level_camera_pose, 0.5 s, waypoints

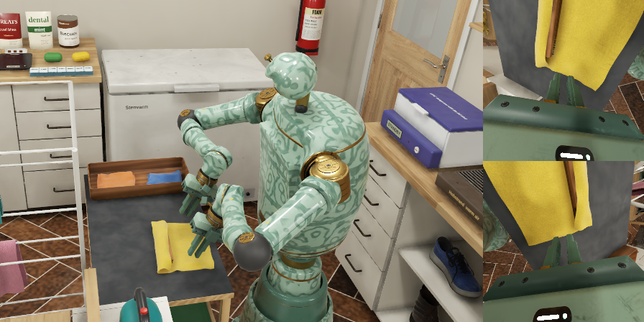R -94 1073 1501, -45 88 -15, -86 -47 -18, 14. L -49 1074 1296, -44 89 -12, 86 46 20, 14. Base. Camera 1132, 4 50 87, 100 -8 0
R477768625455588485414453482014 L488768574456589488586546520014 B500500500

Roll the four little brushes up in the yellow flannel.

R480767625470595490407469479014 L491767575471595492593530522014
